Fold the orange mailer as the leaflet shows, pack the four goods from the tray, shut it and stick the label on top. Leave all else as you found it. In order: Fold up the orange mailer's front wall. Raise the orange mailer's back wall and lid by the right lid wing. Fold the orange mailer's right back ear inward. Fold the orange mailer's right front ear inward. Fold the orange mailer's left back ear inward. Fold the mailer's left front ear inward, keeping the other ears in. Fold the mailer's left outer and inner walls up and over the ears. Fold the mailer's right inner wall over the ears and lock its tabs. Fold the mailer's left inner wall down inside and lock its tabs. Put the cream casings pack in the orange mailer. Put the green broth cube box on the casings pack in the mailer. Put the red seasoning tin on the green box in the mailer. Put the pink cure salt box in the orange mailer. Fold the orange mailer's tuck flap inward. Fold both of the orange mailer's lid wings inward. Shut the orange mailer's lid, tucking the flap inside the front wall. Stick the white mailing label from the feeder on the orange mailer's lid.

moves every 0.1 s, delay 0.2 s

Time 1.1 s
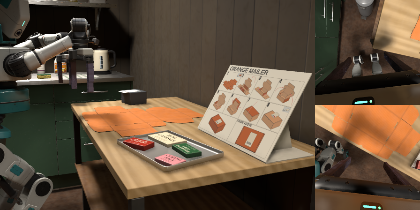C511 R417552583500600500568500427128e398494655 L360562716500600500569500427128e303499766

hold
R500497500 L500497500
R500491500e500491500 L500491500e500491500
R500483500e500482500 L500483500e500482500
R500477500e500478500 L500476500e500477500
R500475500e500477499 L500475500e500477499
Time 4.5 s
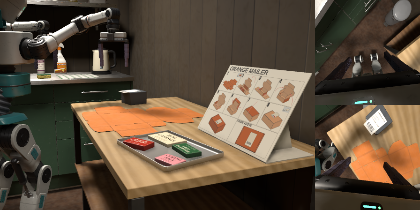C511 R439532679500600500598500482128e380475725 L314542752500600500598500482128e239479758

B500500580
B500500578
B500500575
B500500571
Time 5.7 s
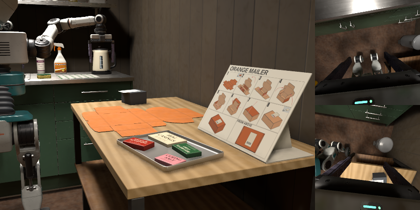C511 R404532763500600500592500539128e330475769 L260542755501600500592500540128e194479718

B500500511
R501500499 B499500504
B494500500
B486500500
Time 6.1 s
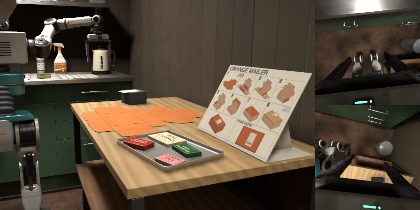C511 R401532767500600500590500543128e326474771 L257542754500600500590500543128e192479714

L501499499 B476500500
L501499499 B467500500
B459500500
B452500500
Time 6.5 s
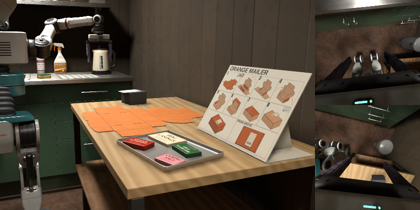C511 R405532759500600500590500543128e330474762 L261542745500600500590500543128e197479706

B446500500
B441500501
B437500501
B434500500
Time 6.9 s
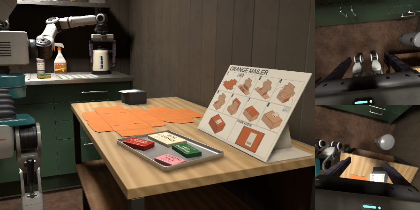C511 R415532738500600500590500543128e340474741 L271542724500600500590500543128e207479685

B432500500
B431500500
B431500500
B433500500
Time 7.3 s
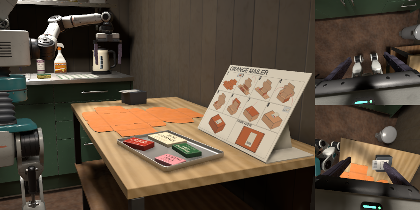C511 R427532711500600500590500543128e353474715 L283542697500600500590500543128e219479658

B436500500
B440500500
B446500500
B452500501
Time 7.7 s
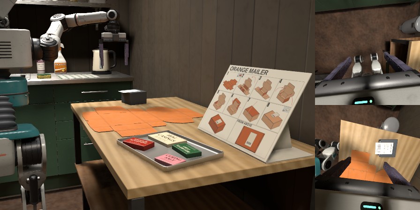C511 R440532685500600500590500543128e365474689 L296542672500600500590500543128e231479633

B459500501
B466500500
B475500500
B484500500
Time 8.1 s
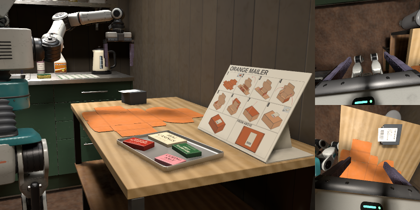C511 R447532669500600500590500543128e373474672 L304542655500600500590500543128e239479616

B493500500
B498500497
B500500491
B500500484
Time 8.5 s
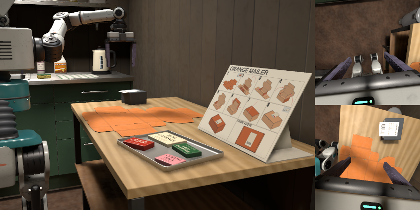C511 R450532665500600500590500543128e375474668 L306542651500600500590500543128e241479612

B500500476
R501500500 L501500500 B500500469
B500500463
B500500457
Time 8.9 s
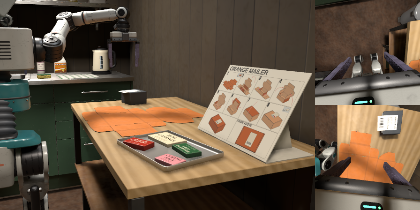C511 R456532656500600500593500537128e382474665 L312542653500600500593500537128e245479618

R500500499 B499500450
B499500444
R501500499 B500500439
B500500434
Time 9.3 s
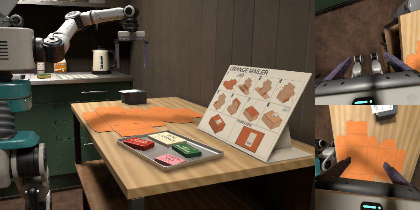C511 R469532637500600500597500522128e397474656 L326542655500600500597500523128e255479630

B500500430
R500500499 L501500500 B500500426
B500500423
B500500420
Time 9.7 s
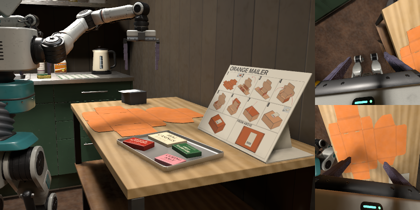C511 R482532606500600500600500501128e416474640 L345542654500600500600500502128e271479645

B500500418
B500500417
B500500417
B500500417
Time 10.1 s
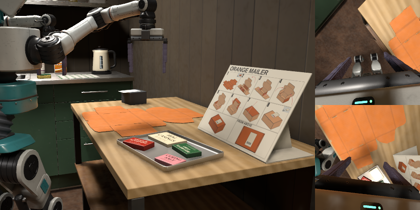C511 R488532567500600500597500477128e433474617 L368542648500600500597500477128e294479657

B500500417
B500500418
B500500421
B500500424
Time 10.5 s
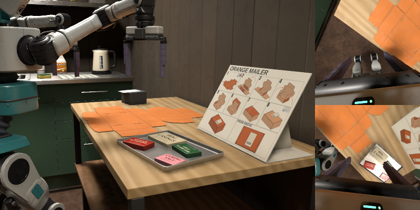C511 R485532528500600500588500453128e443474590 L388542636500600500588500453128e319479664

B500500427
B500500430
B500500434
B500500439
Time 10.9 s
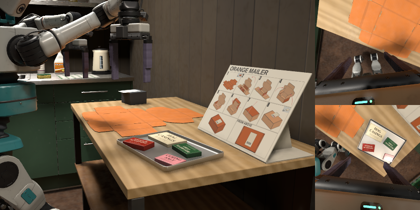C511 R473532495500600500576500434128e447474564 L404542621500600500576500435128e342479664

B500500445
B500500451
B500500457
R501500501 B500500463
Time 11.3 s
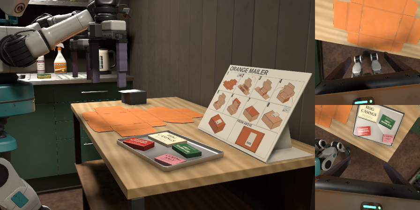C511 R460532471500600500563500422128e446474544 L413542608500600500563500423128e359479661

L499500501 B500500470
B500500478
B500500485
R500500501 B500500492
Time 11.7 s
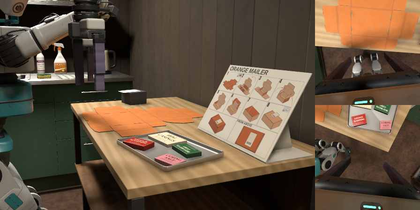C511 R451532460500600500556500417128e443474534 L416542600500600500556500417128e368479658

hold
hold
hold
L500500499
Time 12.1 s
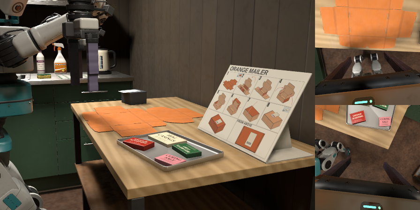C511 R449532458500600500554500416128e443474533 L417542599500600500555500416128e370479658

L499501495498499500500
L498502490496498500500e499500501
L497504486494497501500e498499502
L495504481492496501500e498499502
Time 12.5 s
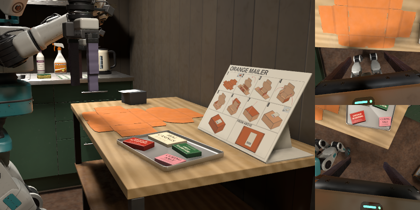C511 R449532458500600500554500416128e443474533 L417542597500600497556497417128e370479658

L494504476489495501500e498500504
L493503472487494502500e497500504
L491502468485492503500e497500504
L490500464484490504500e497501505
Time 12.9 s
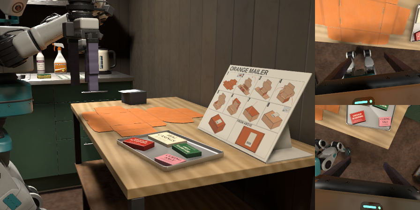C511 R449532458500600500554500416128e443474533 L414544587499598482562486423128e369479659

L489497461482488505500e497501506
L489495459480487506500e496501506
L490491459479485508500e495501507
L491487459478482511500e495501507
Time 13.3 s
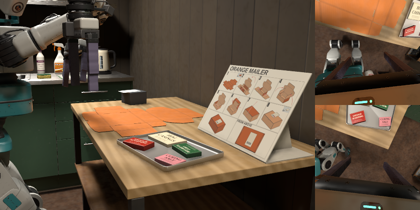C511 R449532458500600500554500416128e443474533 L409543570497590456576473440128e367479661

L493483460477480513500e495501508
L496479462476478514500e495501508
L501477466476476516500e495502508
L506476473476474518500e494502508
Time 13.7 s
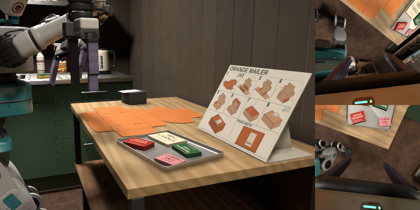C511 R449532458500600500554500416128e443474533 L406536553500570429593474475128e365479663

L512475480476472520500e494503509
L518477488476470521500e494503509
L524480496477469522500
L530484506477468524500
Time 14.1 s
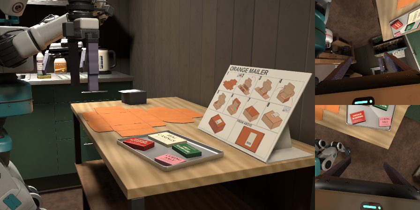C511 R449532458500600500554500416128e443474533 L411526544518544412598503522128e363479667

L535486515477466525500
L540489524476464527500
L544492532475462528500e497504505
L543497538475461529500e499506504
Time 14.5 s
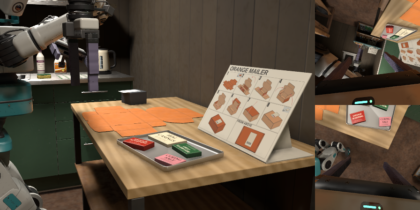C511 R449532458500600500554500416128e443474533 L426520550550526417566551556128e360479669

L537504542477463529500e500505502
L529513545479464528500e501505502
L520521546482465527500e502505501
L510528546484467527500e502505500
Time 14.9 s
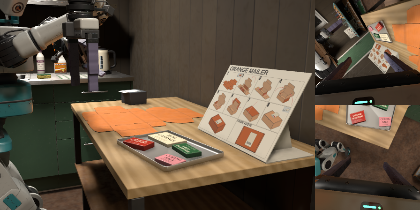C511 R449532458500600500554500416128e443474533 L442521568578530445502586550128e360482671

L499533544486468526500e501504501
L489535542489470525500e501503500
L481536538492472524500e502503500
L475533534494474523500e502502499
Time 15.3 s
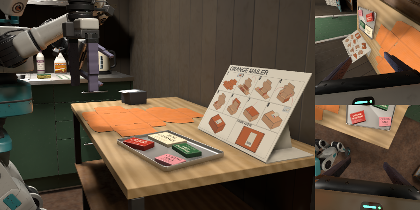C511 R449532458500600500554500416128e443475533 L442535587581554476449584519128e360484672

L471531530496477522500e502502499
L468527527498479520500e502502499
L466522523499481518500e502502499
L467519519500484517500e502502499
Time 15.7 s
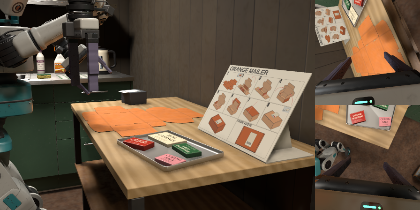C511 R449532458500600500554500416128e443474533 L430549601564577497423563489128e361485672

L469515516501487515500e501501500
L473511513501489513500e501501499
L477508511502491510500e502502499
L481505508502493508500
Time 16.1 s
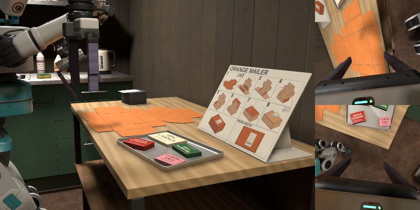C511 R449532458500600500554500416128e443475533 L416556608544589509415545472128e361486673

L486503505501495506500
L492502504
hold
L499500500500500501500
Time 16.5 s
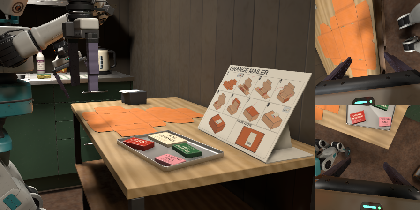C511 R449532458500600500554500416128e443474533 L410557611536593513414538466128e361486673

hold
hold
R508511496492498501500 L501500500
R516521492485497503492
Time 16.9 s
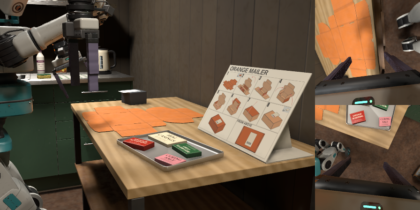C511 R449532458500600500554500416128e443474533 L410557611535593513414537466128e361486673

R520523491482497504500
R519520491482496504484
R519517492482496504500
R520514493482496504492
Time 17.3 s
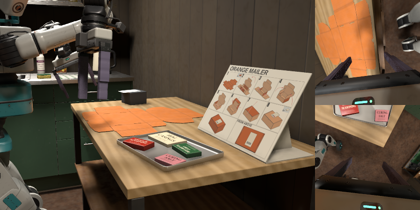C511 R457541455495597476559483421112e445489544 L410557611535593513414537466128e361486672

R520510493482496504500
R520508493482496504492
R521505494482495504500
R522502496482495504492
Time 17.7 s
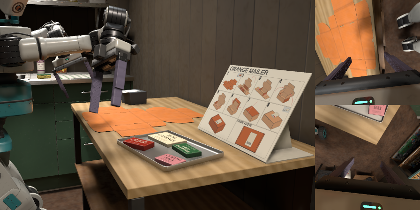C511 R465546451492586450565467432096e444505553 L410557611535593513414537466128e361486672

R522499498482495504500
R522497499482495504492
R523494500482496504500
R523493501482495504492
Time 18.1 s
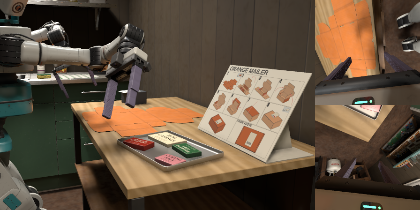C511 R475546450491569428572455448080e440520559 L410557611535593513414537466128e361486672

R523491503482495504500
R524488506482495504492
R524487508483495504500
R524486509483495504492
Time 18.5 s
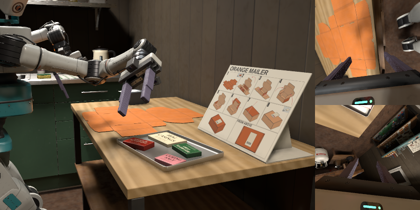C511 R485542452493546412578448467064e436533559 L410557611535593513414537466128e361486672

R525484511482495504500
R525483514482495505492
R525482516482494505500
R526481518482494505492
